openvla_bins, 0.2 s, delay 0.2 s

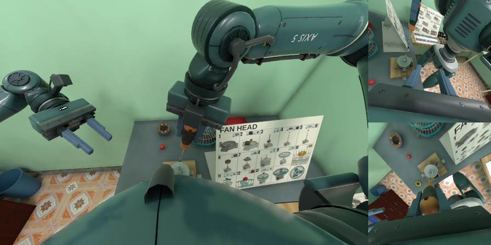R 11 30 305, -17 66 73, 93 35 -10, 33. L -218 50 311, 75 65 5, -38 50 -78, 42. Base. Head -8 48. Camera 1372, 0 -67 -74

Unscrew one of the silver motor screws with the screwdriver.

134 131 135 126 172 158 0 128 128 128 128 128 128 98 128 128 128 128 128
